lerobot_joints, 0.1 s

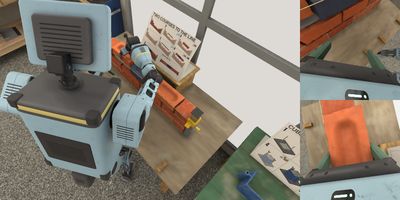R joints 83 6 -57 57 -119 68 -15, 659 13 227, 30 44 -84, 82 -57 0, 102. L joints 42 26 -34 116 -113 82 -34, 406 46 207, 5 -70 -71, -100 -7 0, 110. Torso joints 475. Base. Camera -268 -403 1191, 51 13 -85, 24 -97 0
{"right_j1.pos": 82.6, "right_j2.pos": 5.9, "right_j3.pos": -57.1, "right_j4.pos": 57.4, "right_j5.pos": -118.9, "right_j6.pos": 67.9, "right_j7.pos": -15.3, "right_grip.pos": 93, "left_j1.pos": 42.1, "left_j2.pos": 26.1, "left_j3.pos": -33.5, "left_j4.pos": 116.3, "left_j5.pos": -113.1, "left_j6.pos": 81.9, "left_j7.pos": -34.4, "left_grip.pos": 100, "t1.pos": 475.0, "forward.pos": 0.0, "left.pos": 0.0, "turn_left.pos": 0.0}

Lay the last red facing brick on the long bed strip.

{"right_j1.pos": 80.7, "right_j2.pos": 6.7, "right_j3.pos": -57.9, "right_j4.pos": 60.4, "right_j5.pos": -119.9, "right_j6.pos": 67.0, "right_j7.pos": -13.9, "right_grip.pos": 81, "left_j1.pos": 41.8, "left_j2.pos": 26.2, "left_j3.pos": -33.6, "left_j4.pos": 116.5, "left_j5.pos": -113.2, "left_j6.pos": 81.8, "left_j7.pos": -34.4, "left_grip.pos": 100, "t1.pos": 476.0, "forward.pos": 0.0, "left.pos": -0.1, "turn_left.pos": 0.0}
